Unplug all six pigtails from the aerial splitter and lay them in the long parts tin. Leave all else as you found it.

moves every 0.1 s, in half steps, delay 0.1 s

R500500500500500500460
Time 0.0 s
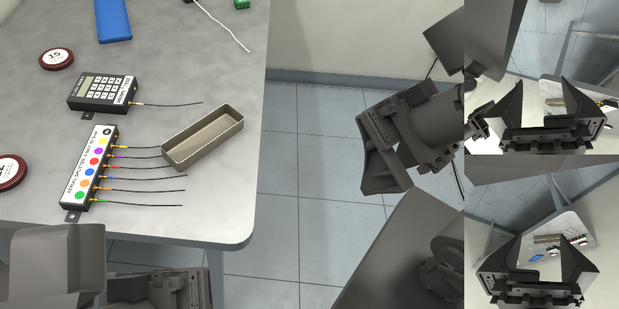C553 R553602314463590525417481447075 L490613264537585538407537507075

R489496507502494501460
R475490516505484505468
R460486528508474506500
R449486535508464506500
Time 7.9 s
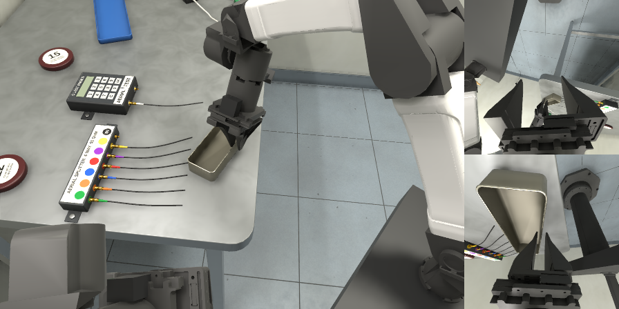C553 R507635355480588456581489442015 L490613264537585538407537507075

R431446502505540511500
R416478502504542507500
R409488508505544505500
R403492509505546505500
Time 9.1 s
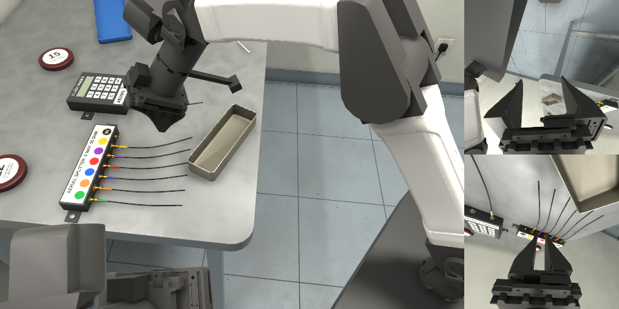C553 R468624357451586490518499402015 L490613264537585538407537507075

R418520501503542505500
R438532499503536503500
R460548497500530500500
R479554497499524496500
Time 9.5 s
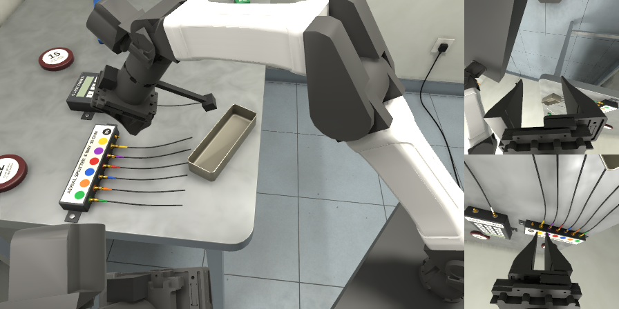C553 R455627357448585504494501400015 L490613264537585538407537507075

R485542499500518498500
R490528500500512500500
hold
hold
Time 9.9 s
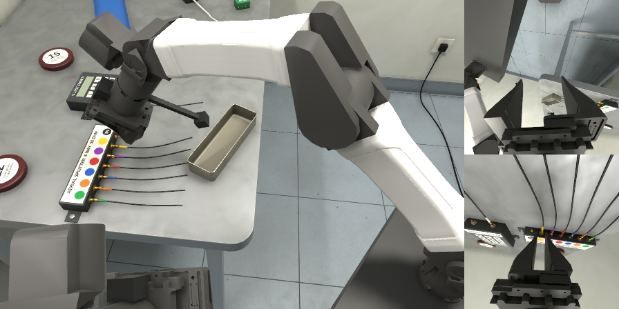C553 R452632357449586509483501402015 L490613264537585538407537507075

hold
hold
R481522496499502504500
R460522497498500509500
R456530498498500509500
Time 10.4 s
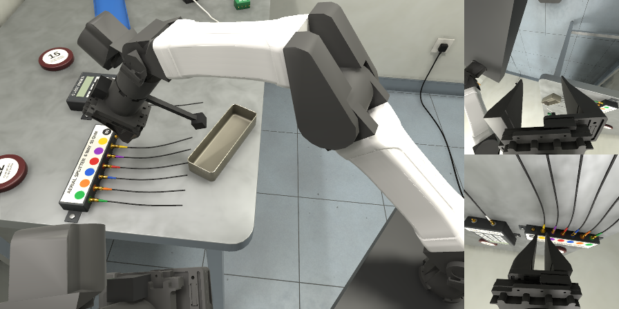C553 R450633357447584510482500402015 L490613264537585538407537507075

R461530501
R476528502501502504500
R484526500500502500500
R493528498499502496500
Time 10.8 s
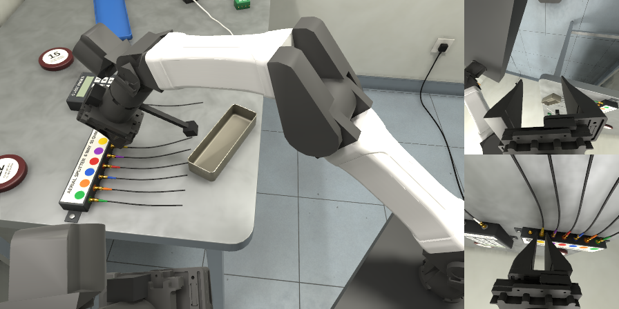C553 R446637357446584510481499402015 L490613264537585538407537507075

R494524499
hold
hold
R498514499
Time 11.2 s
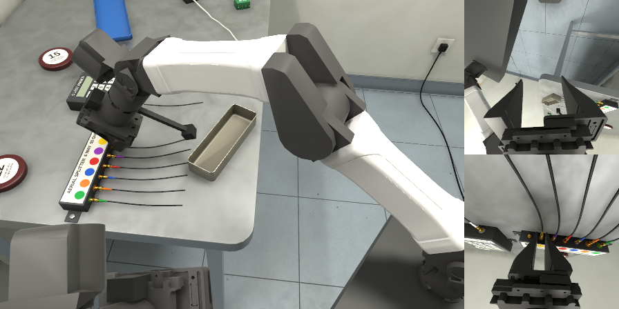C553 R445639357447584510481499402015 L490613264537585538407537507075

hold
hold
hold
R500510498500500498485
hold
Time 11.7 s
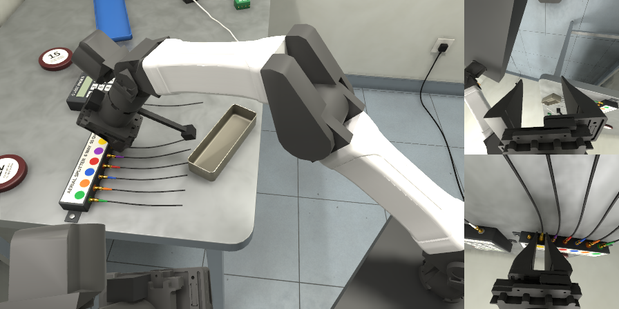C553 R445639357447584510481499402015 L490613264537585538407537507075

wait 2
R504508499
R525506500498504490500
R548502501496506483500
R564500501494506475500
R579500501493508471500
R589494501492510467500
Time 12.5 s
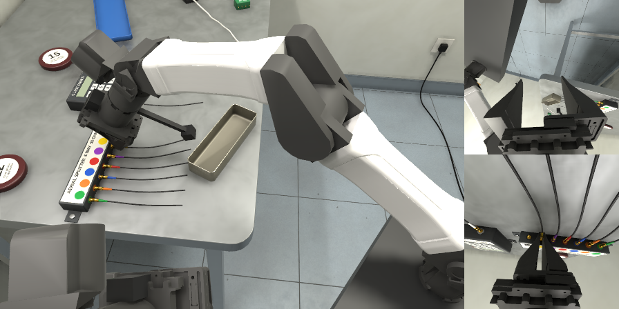C553 R446639358447584510480499402005 L490613264537585538407537507075

R596492503493510465500
R598486507493510465500
R593480508
R556482509498508482500
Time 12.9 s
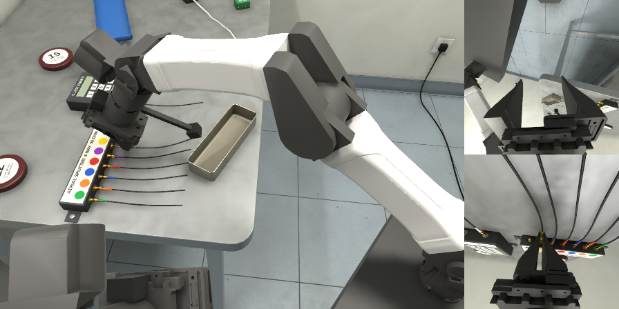C553 R452639358455589510478500402005 L490613264537585538407537507075

hold
hold
hold
R491454488501492506500
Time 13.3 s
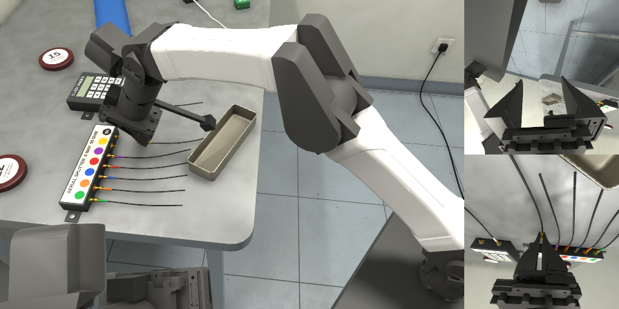C553 R458638359461592510475500403005 L490613264537585538407537507075

R477420481503482514500
R479384480507474519500
R490366484507468521500
R513382486507464519500
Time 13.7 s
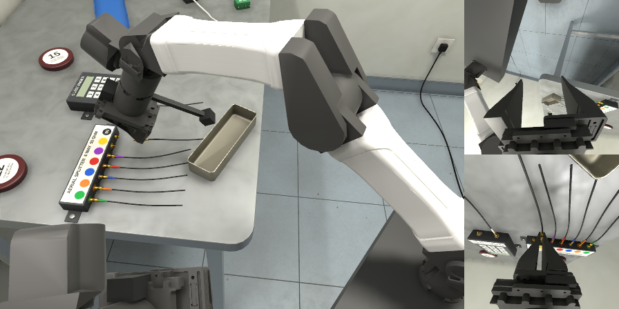C553 R457632357458590507483500402005 L490613264537585538407537507075

R535414483504460516500
R562454477500458508500
R580484474499458504500
R586498473499456502500
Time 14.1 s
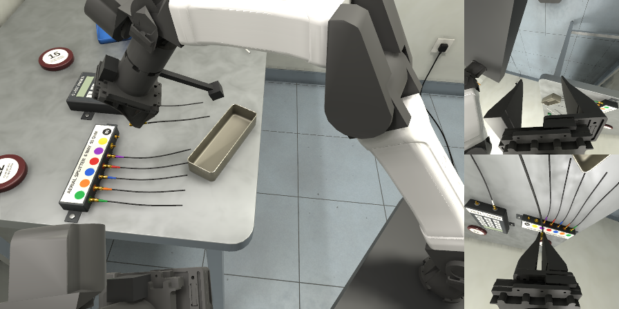C553 R460615354448585500505502400005 L490613264537585538407537507075

R589498470497456503500
R594496465494456501500
R597490460494456499500
R589488462494460501500
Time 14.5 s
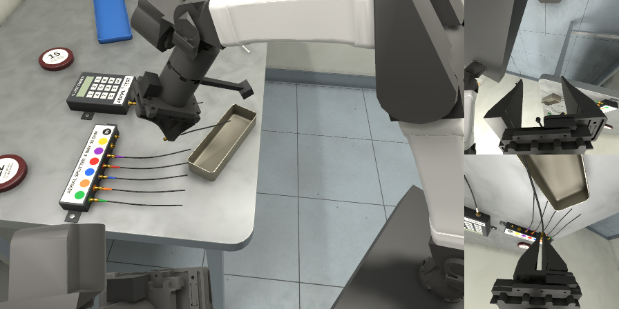C553 R475617350450585485529501404005 L490613264537585538407537507075

R573488470497466505500
R554492479497474505500
R539492484497482503500
R524492488499488502500
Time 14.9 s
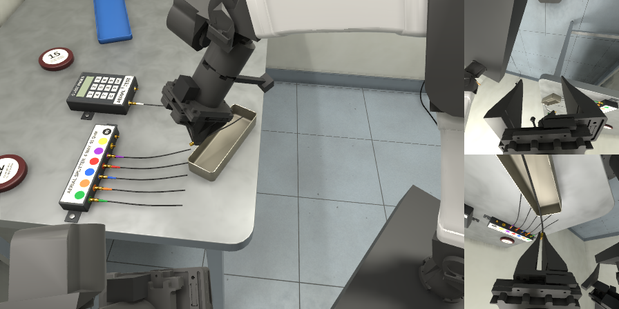C553 R487617345453584474547499412005 L490613264537585538407537507075

R515492492
hold
hold
R505494497
